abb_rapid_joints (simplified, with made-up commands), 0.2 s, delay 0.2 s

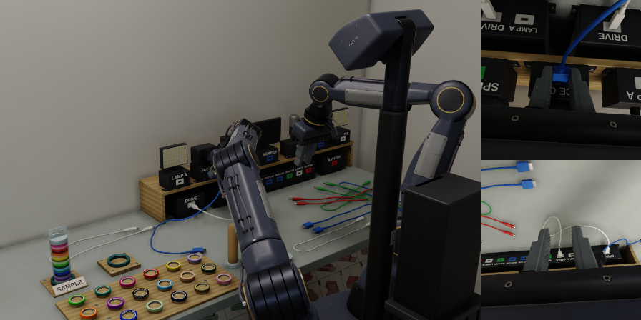R joints -32 -2 -10 101 -26 73 25, 407 -200 1047, 31 0 -95, 0 100 0, 25. L joints -31 68 14 39 -61 58 53, 710 -120 937, 67 0 -74, 1 100 1, 19. Torso joints 397. Base. Camera -691 889 1593, 74 -58 -34, -62 -79 0
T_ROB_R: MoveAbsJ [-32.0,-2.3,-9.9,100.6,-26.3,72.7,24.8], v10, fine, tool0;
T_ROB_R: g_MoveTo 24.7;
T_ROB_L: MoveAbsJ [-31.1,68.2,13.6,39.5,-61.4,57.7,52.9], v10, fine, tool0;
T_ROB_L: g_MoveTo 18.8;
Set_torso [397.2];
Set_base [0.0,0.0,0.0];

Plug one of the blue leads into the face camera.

T_ROB_R: MoveAbsJ [-32.0,-2.2,-10.0,100.6,-26.3,72.7,24.7], v10, fine, tool0;
T_ROB_L: MoveAbsJ [-31.2,68.1,13.7,39.5,-61.4,57.8,52.9], v10, fine, tool0;
T_ROB_L: g_MoveTo 31.8;
Set_base [0.1,0.0,0.0];
